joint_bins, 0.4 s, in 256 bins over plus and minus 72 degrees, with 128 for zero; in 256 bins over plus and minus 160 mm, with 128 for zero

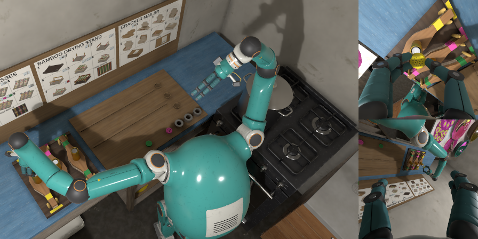R joints 168 53 -50 80 -37 92 154, 182 37 636, 0 67 -75, -64 58 51, 126, tips 0 -75 146, 12 74 147, -12 74 147. L joints 122 127 -99 74 -78 97 -55, 288 707 183, -1 -1 -100, 89 -46 0, 26, tips 0 22 145, 12 -21 146, -12 -21 146. Torso joints 401. Base. Camera -459 524 1600, 46 -31 -83, -37 -92 13

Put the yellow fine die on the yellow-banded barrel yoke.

128 128 128 128 128 128 128 255 128 128 128 128 128 128 128 128 128 127 127 127 125 128 127 126 21 128 128 128 128 128 128 128 128 128 128 128 128 128
